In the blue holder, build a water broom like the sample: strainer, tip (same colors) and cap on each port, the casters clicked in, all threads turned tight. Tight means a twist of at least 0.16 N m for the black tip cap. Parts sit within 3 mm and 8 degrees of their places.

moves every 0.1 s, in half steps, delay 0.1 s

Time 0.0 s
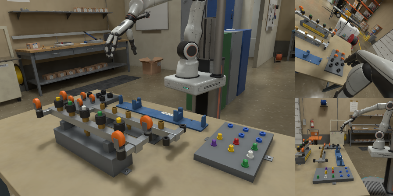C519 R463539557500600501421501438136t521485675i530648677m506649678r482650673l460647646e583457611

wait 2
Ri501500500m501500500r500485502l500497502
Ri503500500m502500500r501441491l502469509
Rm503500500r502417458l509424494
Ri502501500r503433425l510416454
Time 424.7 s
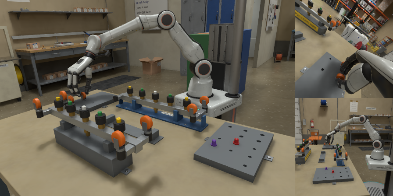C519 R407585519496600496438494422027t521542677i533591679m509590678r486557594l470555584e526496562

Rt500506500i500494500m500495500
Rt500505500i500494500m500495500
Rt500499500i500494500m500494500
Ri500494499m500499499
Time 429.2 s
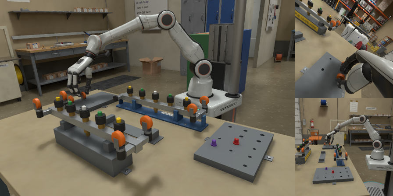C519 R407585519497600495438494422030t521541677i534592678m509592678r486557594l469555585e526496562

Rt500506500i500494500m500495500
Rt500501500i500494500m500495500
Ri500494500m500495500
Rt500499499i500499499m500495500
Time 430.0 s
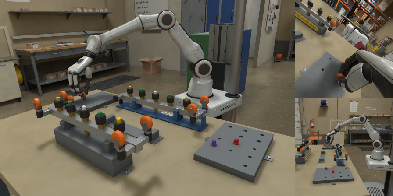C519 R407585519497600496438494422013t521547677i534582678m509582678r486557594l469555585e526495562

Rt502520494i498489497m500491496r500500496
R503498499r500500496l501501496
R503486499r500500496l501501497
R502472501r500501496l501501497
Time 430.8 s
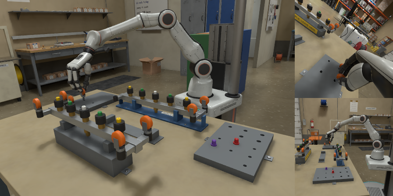C519 R407578519497600496438494422010t521550677i534580678m509581678r486558584l470558576e527494562

R560438473r500501497l500501497
R575450464t503519494r499502498
R586462459
R589472459502498497500
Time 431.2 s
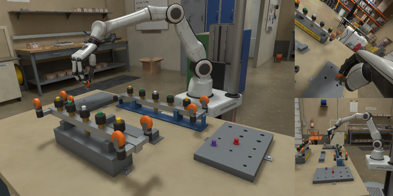C519 R421565512496600495437494422010t521549677i534580678m509581678r486560580l469559573e544485562

R590478457
R591482455
R592488456
R590492457501500496500
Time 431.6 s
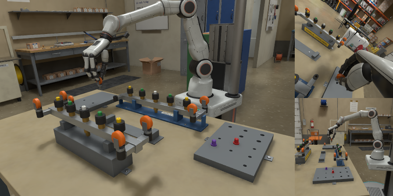C519 R440560503496600496438495422010t521549677i534580678m509581678r485560580l469559573e560480562

R574500466
R555504477
R530504489
R509500497
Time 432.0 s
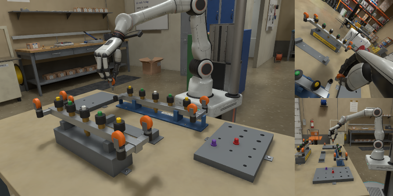C519 R455561496497600497438496422010t521549677i534580678m509581678r485560580l469559573e569478564

hold
hold
hold
hold
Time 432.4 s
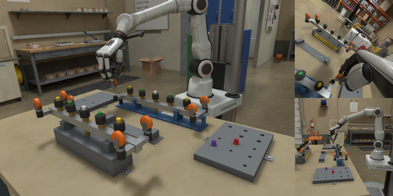C519 R455561496498600497438496422010t521549677i534580678m509581678r485560580l469559573e568478564

hold
R499498502
hold
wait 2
R502514501501504498500
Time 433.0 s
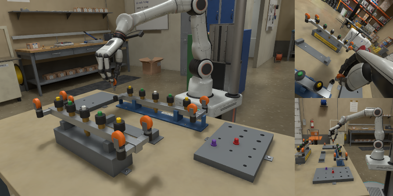C519 R455561496498600497438496422010t521549677i534580678m509581678r485560580l469559573e568478564

R502528501504508498500
R502530501
R500520500
R502516501
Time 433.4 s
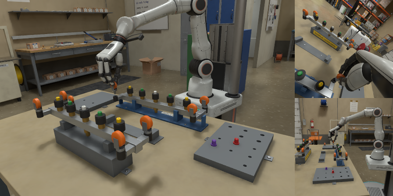C519 R455566496499600498435498424010t521549677i534580678m509581678r485560580l469559573e567478563

R502514501
R502514501t504518494i498489496m499492496r500501499
R502516501
R502510501
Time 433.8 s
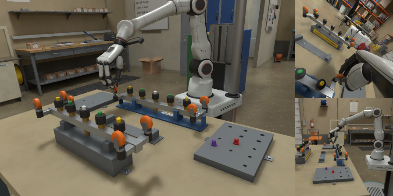C519 R455569496499600498435498424010t521549677i534580678m509581678r486560580l469559572e566478563

hold
hold
hold
R502504501
R500510500501500498500t505527490i496485494m499488494
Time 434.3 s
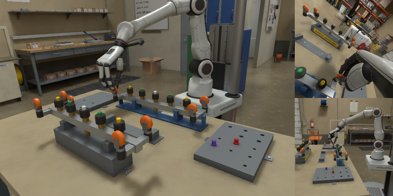C519 R455571496499600498435498424010t521549677i534580678m509581678r486561579l469559572e566479563

R496512495506500495500t505533487i496482493m499485493
R491508492511500491500t505534487i496481492
R492510490515500488500
R494512491515500488500
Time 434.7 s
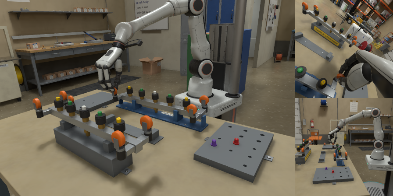C519 R454573495503600503435504424009t521550676i534579678m508580677r486561579l469559572e562479561

R496514495
R500516500504500498500
R503520502
R505524503
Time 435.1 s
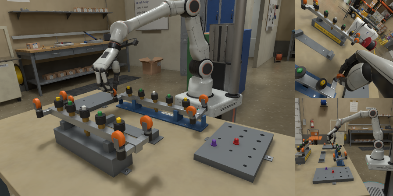C519 R453574494508599510435513425009t521550676i534579678m508580678r486561579l469559572e557481558

Rt504535486i496483493m500485492
hold
hold
R503514502
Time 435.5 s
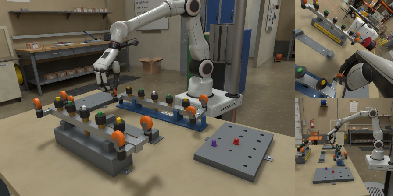C519 R453574494508599510435513425008t521550676i534579678m510581677r486561579l469559572e557481558

R503506502498500499500
R505498506492500504500
R509492511488500511500
R513490513485500514500
R511490512485500512500
